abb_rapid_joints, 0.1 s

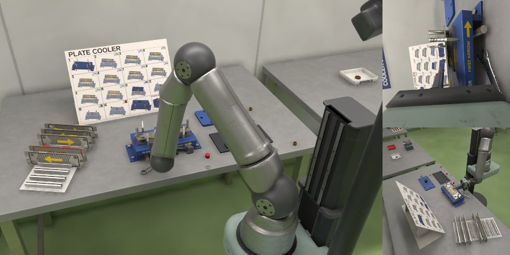R joints 54 35 1 134 56 -69 76, 200 -490 78, -26 -93 -25, 0 26 -96, 12. Torso joints 462. Camera 461 558 856, -27 -77 -57, -95 32 2
MoveAbsJ [53.6,35.3,1.3,133.7,56.0,-69.5,76.0], vmax, fine, tool0;
g_MoveTo 12.0;
Set_torso [462.0];

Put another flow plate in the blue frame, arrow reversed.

MoveAbsJ [53.5,35.3,1.3,133.7,56.0,-69.6,76.0], vmax, fine, tool0;
g_MoveTo 17.1;
